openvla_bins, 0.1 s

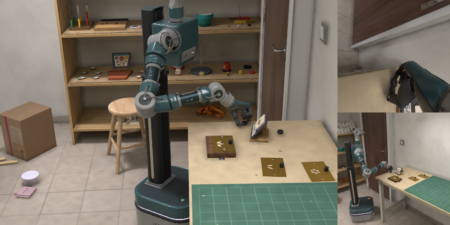R 357 58 2233, 38 93 -2, 74 -29 60, 10, tips 18 29 106, 18 63 107, 7 43 70, -10 40 62, -21 39 56. Base. Camera 960, -4 -92 -40

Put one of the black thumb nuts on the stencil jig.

127 120 124 128 128 128 0 128 128 128 128 128 128 128 128 127 128 128 127 128 128 128 128 128 128
